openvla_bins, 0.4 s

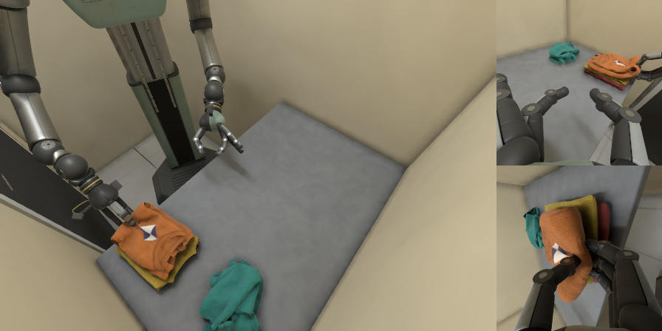R -374 180 752, 61 75 25, -54 16 83, 7, tips 0 -4 144, 23 17 145, 0 20 147, -23 13 146. L -129 -48 805, -1 96 -29, -100 -1 3, 32, tips 0 26 145, 23 -102 129, 0 -24 146, -23 -103 129. Base. Camera 785, -2 -57 -82

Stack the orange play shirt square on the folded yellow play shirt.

128 128 128 128 128 128 85 128 102 131 128 135 130 128 140 130 128 140 130 128 128 128 128 128 128 66 128 128 128 128 128 128 128 128 128 128 128 128 128 128 128
